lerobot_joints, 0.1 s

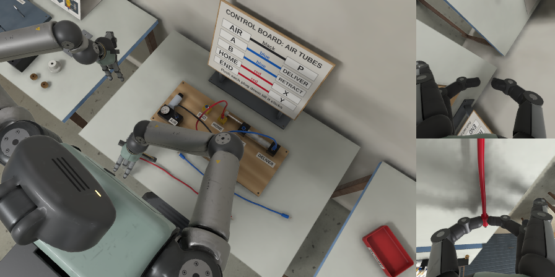R joints 69 -16 -115 90 -47 -15 -6, 216 245 22, -18 34 -92, -95 -30 8, 6, tips 0 -14 129, 23 89 140, 0 10 130, -23 79 145. L joints 92 86 -96 129 -75 -36 -18, 478 465 243, 50 28 -82, 68 46 57, 18, tips 0 19 129, 23 -100 131, 0 -16 130, -23 -102 129. Torso joints 878. Base. Camera 177 -206 1182, 23 19 -95, 60 -80 -1
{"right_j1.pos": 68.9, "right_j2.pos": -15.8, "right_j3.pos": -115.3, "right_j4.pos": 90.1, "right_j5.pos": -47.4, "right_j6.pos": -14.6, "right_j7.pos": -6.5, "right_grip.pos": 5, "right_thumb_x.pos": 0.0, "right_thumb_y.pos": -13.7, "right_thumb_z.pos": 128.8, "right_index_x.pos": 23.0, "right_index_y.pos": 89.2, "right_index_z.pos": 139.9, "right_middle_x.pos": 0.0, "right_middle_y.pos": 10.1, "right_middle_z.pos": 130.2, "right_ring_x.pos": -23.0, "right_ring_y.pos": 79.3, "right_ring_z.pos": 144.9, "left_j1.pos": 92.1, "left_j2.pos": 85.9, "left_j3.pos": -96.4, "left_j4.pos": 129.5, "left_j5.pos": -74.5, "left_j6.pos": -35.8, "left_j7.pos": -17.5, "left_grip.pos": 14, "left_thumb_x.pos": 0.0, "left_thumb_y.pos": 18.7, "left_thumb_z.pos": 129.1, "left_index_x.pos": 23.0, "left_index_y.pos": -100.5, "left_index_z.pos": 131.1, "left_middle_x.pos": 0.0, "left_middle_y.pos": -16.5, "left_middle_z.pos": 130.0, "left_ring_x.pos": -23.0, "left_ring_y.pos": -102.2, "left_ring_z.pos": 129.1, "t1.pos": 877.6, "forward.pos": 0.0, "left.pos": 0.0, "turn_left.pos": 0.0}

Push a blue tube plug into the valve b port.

{"right_j1.pos": 66.7, "right_j2.pos": -15.7, "right_j3.pos": -115.5, "right_j4.pos": 88.3, "right_j5.pos": -47.1, "right_j6.pos": -15.4, "right_j7.pos": -8.6, "right_grip.pos": 0, "right_thumb_x.pos": 0.0, "right_thumb_y.pos": 0.8, "right_thumb_z.pos": 118.6, "right_index_x.pos": 23.0, "right_index_y.pos": 89.2, "right_index_z.pos": 140.0, "right_middle_x.pos": 0.0, "right_middle_y.pos": -10.6, "right_middle_z.pos": 115.7, "right_ring_x.pos": -23.0, "right_ring_y.pos": 79.9, "right_ring_z.pos": 144.5, "left_j1.pos": 92.1, "left_j2.pos": 86.0, "left_j3.pos": -96.3, "left_j4.pos": 129.5, "left_j5.pos": -74.5, "left_j6.pos": -35.7, "left_j7.pos": -17.6, "left_grip.pos": 14, "left_thumb_x.pos": 0.0, "left_thumb_y.pos": 18.4, "left_thumb_z.pos": 128.3, "left_index_x.pos": 23.0, "left_index_y.pos": -103.1, "left_index_z.pos": 128.6, "left_middle_x.pos": 0.0, "left_middle_y.pos": -17.2, "left_middle_z.pos": 129.6, "left_ring_x.pos": -23.0, "left_ring_y.pos": -102.3, "left_ring_z.pos": 129.0, "t1.pos": 877.0, "forward.pos": 0.0, "left.pos": 0.0, "turn_left.pos": 0.0}
